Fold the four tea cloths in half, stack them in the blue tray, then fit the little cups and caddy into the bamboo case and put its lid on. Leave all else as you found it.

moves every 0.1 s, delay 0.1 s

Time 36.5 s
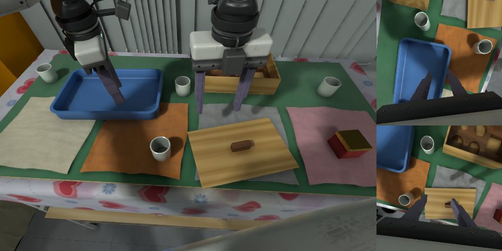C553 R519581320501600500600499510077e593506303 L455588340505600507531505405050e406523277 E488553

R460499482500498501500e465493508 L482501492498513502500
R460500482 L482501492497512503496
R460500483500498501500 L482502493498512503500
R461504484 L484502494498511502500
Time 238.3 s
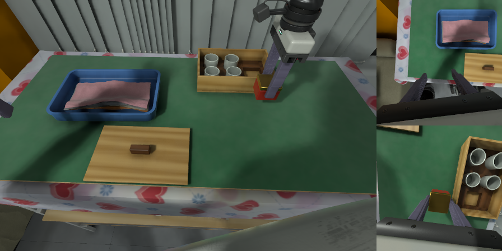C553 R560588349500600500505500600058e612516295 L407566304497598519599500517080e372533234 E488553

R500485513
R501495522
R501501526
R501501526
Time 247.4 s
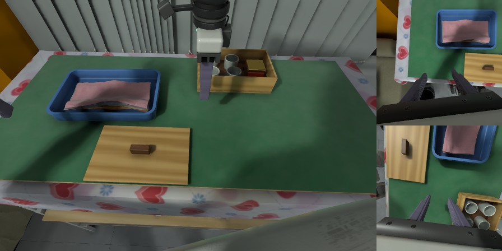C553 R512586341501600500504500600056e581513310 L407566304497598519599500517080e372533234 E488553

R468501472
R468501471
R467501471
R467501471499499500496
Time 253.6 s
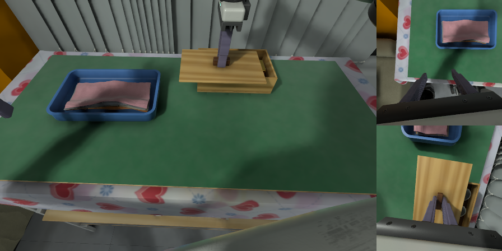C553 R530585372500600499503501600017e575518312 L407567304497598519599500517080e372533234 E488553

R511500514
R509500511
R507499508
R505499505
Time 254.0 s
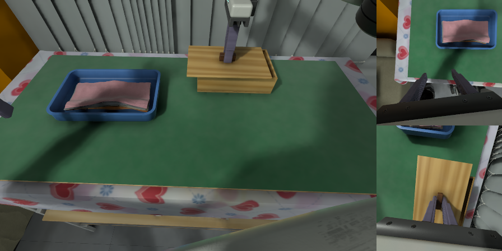C553 R535586378500600499503501600017e572520313 L407567304497598519599500517080e372533234 E488553

R503499503
R501499502
hold
hold
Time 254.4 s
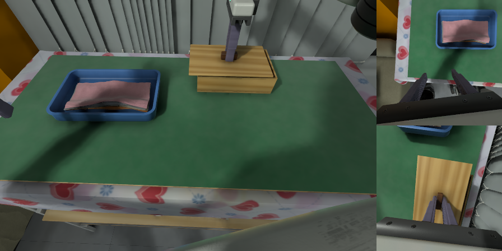C553 R536586379500600499503501600017e571521313 L407566304497598519599500517080e372533234 E488553

hold
R501499500
R502499501
R503499502
R503500503
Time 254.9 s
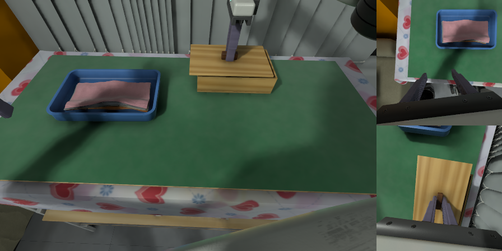C553 R536586380500600500503500600017e571521313 L407566304497598519599500517080e372533234 E488553

R504501503
R504501503
R505500504
R504500503
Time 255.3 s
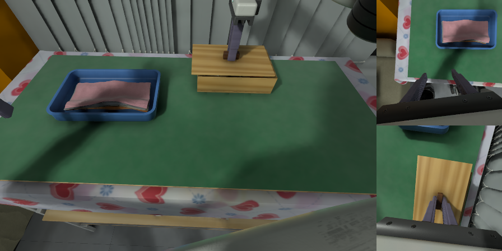C553 R538586381500600499503501600017e570521313 L407566304497598519599500517080e372533234 E488553

R504500503
R504500503
R504500503
R504501504
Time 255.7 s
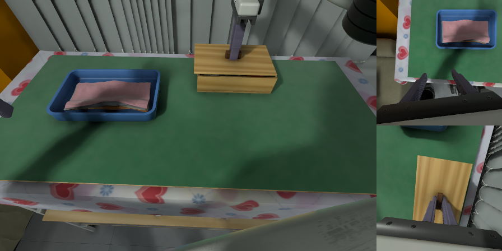C553 R540587383500600499503501600017e569522313 L407566304497598519599500517080e372533234 E488553

R504501504
R504500503
R504500503
R504501503
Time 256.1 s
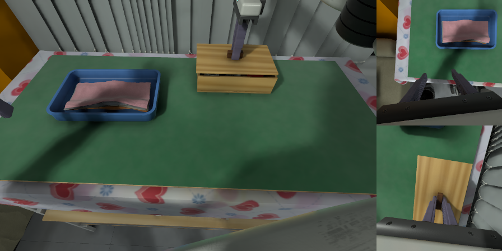C553 R542587384500600499503501600017e567523314 L407566304497598519599500517080e372533234 E488553

R503502503
R501504501
R500505500
R501505500
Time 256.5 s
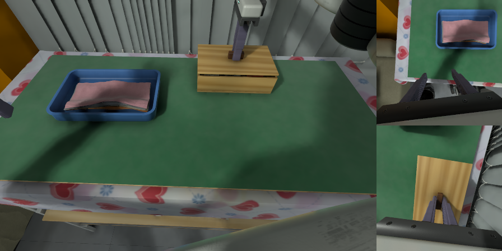C553 R543589385500600500503500600017e566524314 L407567304497598519599500517080e372533234 E488553

R500504500
R500503500
R500502500
R500502499
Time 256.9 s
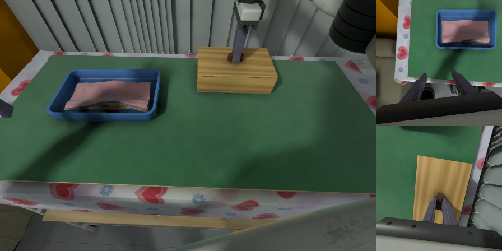C553 R543591385500600500503500600017e566525314 L407566304497598519599500517080e372533234 E488553

R500503499
R500499500
hold
hold
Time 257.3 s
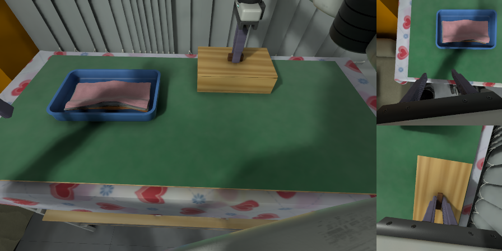C553 R543591385500600500503500600017e566525314 L407567304497598519599500517080e372533234 E488553

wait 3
R500500499
R500502499
R500505499
R500506500
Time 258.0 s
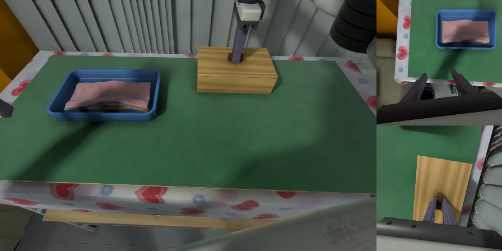C553 R543591385500600500503500600017e567525314 L407566304497598519599500517080e372533234 E488553

R500508500
hold
R500509500
hold
hold
R500510500
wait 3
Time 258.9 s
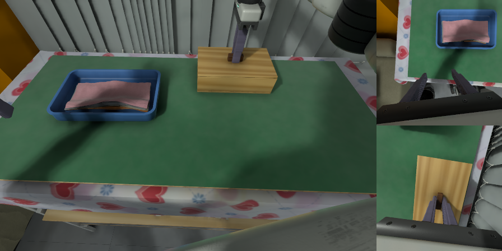C553 R543591386500600500503500600017e566526314 L407567304497598519599500517080e372533235 E488553

hold
R500511500
R500514500
R500517500
R500519500
R500521500
R500523499
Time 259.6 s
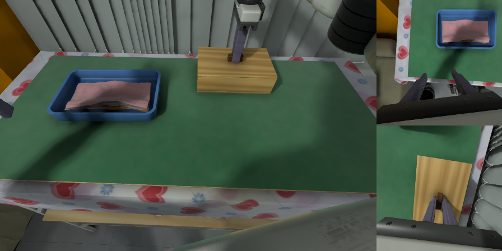C553 R543591386500600501504499600017e566526315 L407566304497598519599500517080e372533235 E488553

hold
R500522500
R500523500
hold
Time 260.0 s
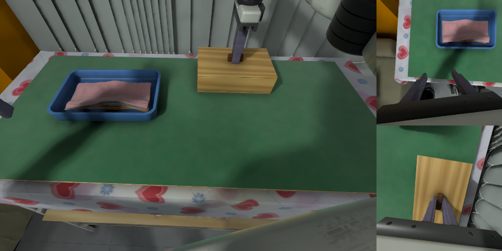C553 R543592386500600500504500600017e566527315 L407567304497598519599500517080e372533235 E488553

R500524500
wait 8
R500511501
R500518500
hold
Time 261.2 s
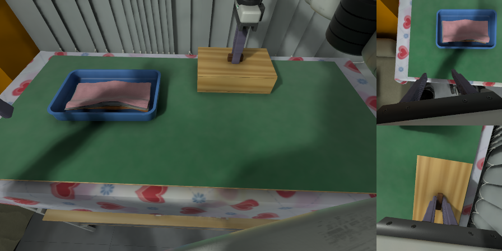C553 R543592386500600500504500600017e566526315 L407566304497598519599500517080e372533235 E488553

R500516500
R500515500
R500514500500499500532
hold
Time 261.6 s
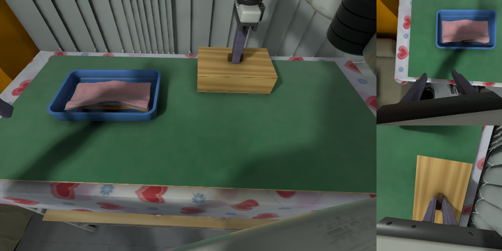C553 R543592386500600500504500600017e566526315 L407566304497598519599500517080e372533235 E488553

R500513500
hold
hold
hold
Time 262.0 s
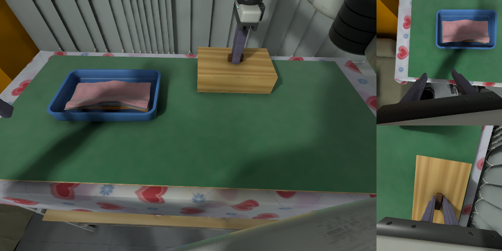C553 R543592386500600501503499600032e567526314 L407566304497598519599500517080e372533235 E488553

hold
hold
hold
R500512497
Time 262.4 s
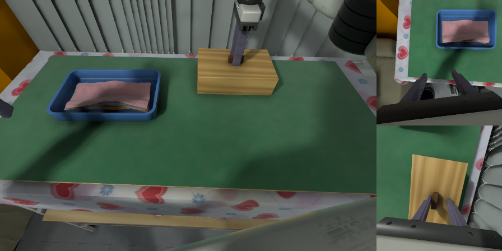C553 R543592386500600501503499600048e567526314 L407566304497598519599500517080e372533235 E488553

hold
R500510497
R500508496499500500503
R500506496
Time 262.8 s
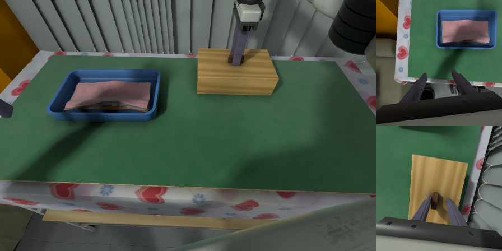C553 R543591386500600501503499600048e567526314 L407566304497598519599500517080e372533234 E488553

R500502495499500500506
R500495495
R500485496500500500506
R501475495
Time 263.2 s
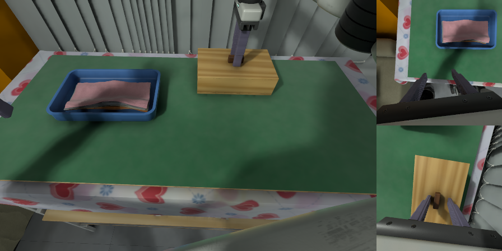C553 R543590384500600500503500600058e568525314 L407566304497598519599500517080e372533234 E488553

R502472491500500500507
R509475484
R515481476499500500507e539484490
R520487470
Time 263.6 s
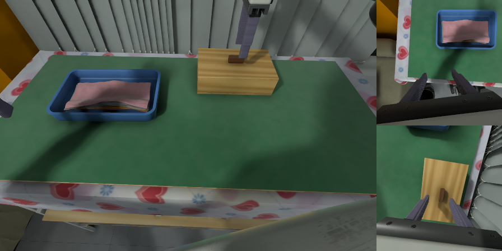C553 R545578379500600500503500600072e576519312 L407566304497598519599500517080e372533234 E488553

R522492468499500500506
R523495468
R523496468500500500507
R523496468
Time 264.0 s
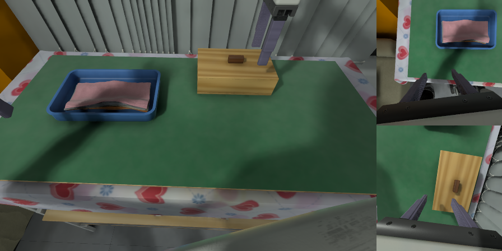C553 R555575365501600501503499600085e596516305 L407566304497598519599500517080e372533234 E488553

R522495468499500501506e532498479
R522495468
R523494469499500500507
R523495469
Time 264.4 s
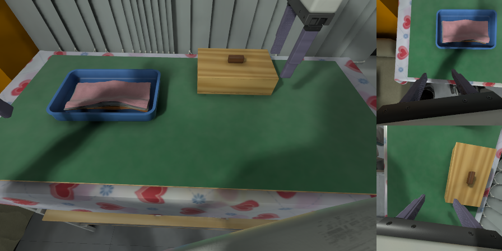C553 R565572351500600501503499600098e612516295 L407566304497598519599500517080e372533234 E488553

R523495469499500500506
R523495468
R522495468499500500507
R522495469
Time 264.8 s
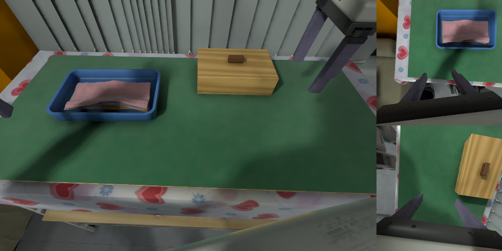C553 R575570337500600501503499600111e624519284 L407566304497598519599500517080e372533234 E488553

R523494469499500500507
R523494468
R522495469499500500505
R521496471
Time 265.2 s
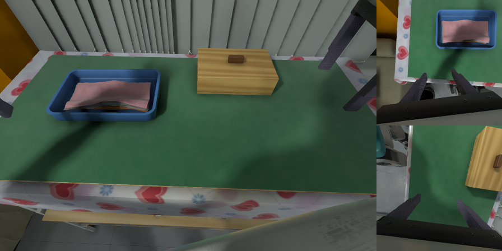C553 R585567323500600501503499600123e632524271 L407566304497598519599500517080e372533234 E488553

R519496473499500500503
R515496478
R512497483
R508498489
